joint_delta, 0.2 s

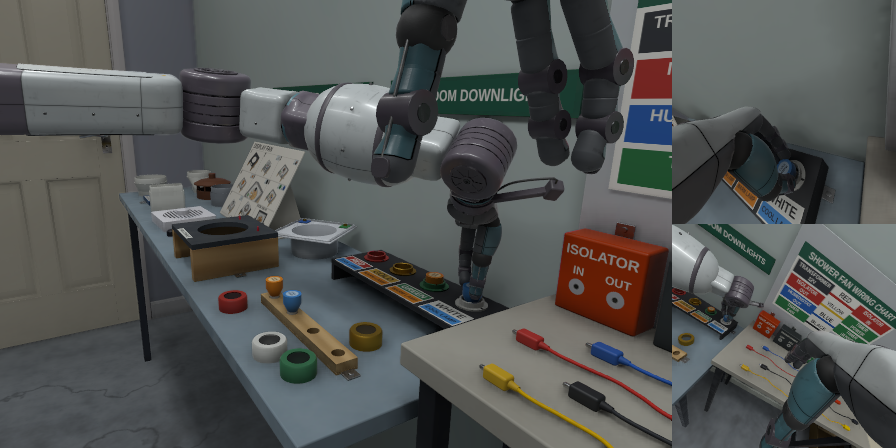R joints 41 108 10 132 90 -66 48, 552 -369 356, 0 0 -100, 100 0 0, 119, tips 21 -14 152, 30 130 154, 6 130 155. L joints 120 7 -99 68 57 -94 109, 904 -52 90, 1 2 -100, -68 -73 -2, 25, tips 21 -33 154, 30 -78 155, 6 -78 154. Torso joints 384. Base. Camera 332 -561 379, 49 83 -25, 86 -50 1

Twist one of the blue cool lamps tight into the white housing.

R499500500500500500500500t500500500 L487497497493489509503485t500495499i500503499m500503499
